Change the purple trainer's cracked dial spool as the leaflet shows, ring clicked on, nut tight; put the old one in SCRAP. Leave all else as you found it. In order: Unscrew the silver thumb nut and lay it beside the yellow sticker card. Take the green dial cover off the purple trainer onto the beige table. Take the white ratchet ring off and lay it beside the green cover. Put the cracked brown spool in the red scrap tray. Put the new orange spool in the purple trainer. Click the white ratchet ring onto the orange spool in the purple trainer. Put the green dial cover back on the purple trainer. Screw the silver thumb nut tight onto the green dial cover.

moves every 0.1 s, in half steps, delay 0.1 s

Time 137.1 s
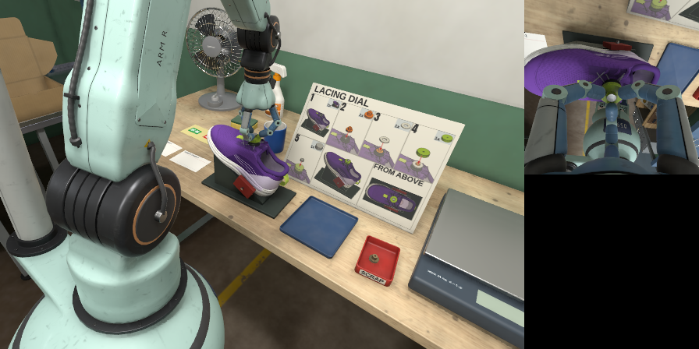C536 R497594428500600500565500424021t500481633i516510633m484509632e471479363

R500500500500392500500
R500500500500392500500
R500500500500392500500
R500500500500394500500
R500500500498392501500
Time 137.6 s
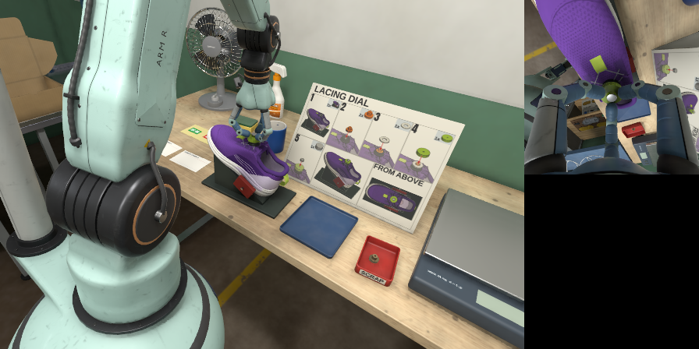C536 R497594428500600500599500515021t500481633i516510633m484509632e471479363

R500500500498394501500
R500500500500392500500
R500500500500392500500
R500500500500394500500
R500500500500400500500
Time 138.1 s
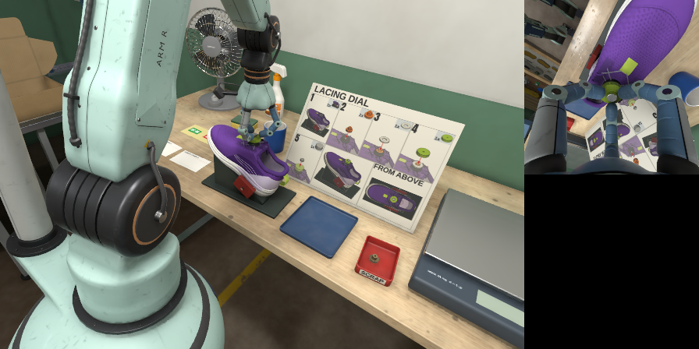C536 R497594428500600500540500591021t500481633i516510633m484509632e471479363

R500500500500438500500
hold
hold
hold
Rt500505500i495497500m504498501
hold
